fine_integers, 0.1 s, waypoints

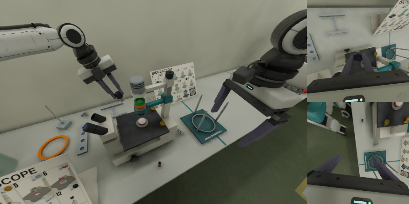R 370 -240 1076, 0 0 -100, 98 21 0, 126. L 543 192 1059, 15 -28 -95, 42 -85 32, 30. Base. Head 2 42. Camera 154 3 1364, 74 3 -67, 4 -100 0
37021,-24005,107642,19705,24431,15,12572,54298,19160,105922,27540,6506,1216,3011,0,0,0,377,7347

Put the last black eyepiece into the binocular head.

37010,-23984,107644,19655,24483,32,12572,51491,21236,109091,27486,6492,1146,2117,-24,3,3,300,7346
